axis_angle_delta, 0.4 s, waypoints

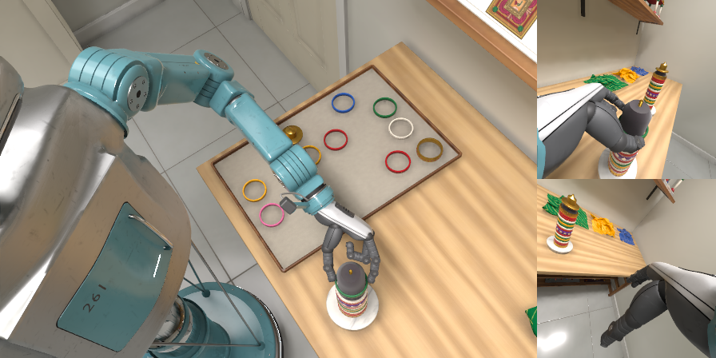R 526 -316 306, 0 0 -100, 99 15 0, 96, tips 15 -12 123, 21 106 124, 4 106 125. L 434 181 192, 25 -76 -60, -95 -31 0, 36, tips 16 -12 124, 15 -81 126, 6 -44 65. Base. Camera 536 -84 1119, -31 38 -87, 91 38 -15

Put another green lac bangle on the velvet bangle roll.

left position: 0.0 0.0 -3.1; rotation: 0.55 0.21 0.81 0.1; gripper: 2.1; thumb: 0.2 -0.6 0.0; index: 0.0 0.6 -0.1; middle: 0.0 0.0 0.1
